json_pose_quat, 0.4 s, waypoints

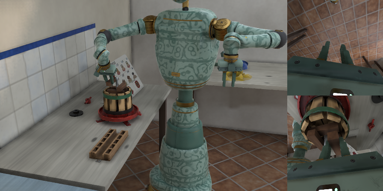R 406 -311 243, -41 -12 -90, 28 -96 0, 25. L 342 394 326, -1 0 -100, -48 88 0, 32. Base. Camera 1781 845 821, -78 -52 -35, -55 84 -2
{"right": {"position": [0.406, -0.311, 0.243], "rotation": [0.032, 0.965, 0.139, -0.218], "gripper": 0.025}, "left": {"position": [0.342, 0.394, 0.326], "rotation": [0.004, 0.245, -0.969, 0.001], "gripper": 0.032}, "base": [0.000, 0.000, 0.000]}

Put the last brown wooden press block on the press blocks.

{"right": {"position": [0.404, -0.311, 0.234], "rotation": [0.031, 0.966, 0.138, -0.216], "gripper": 0.015}}
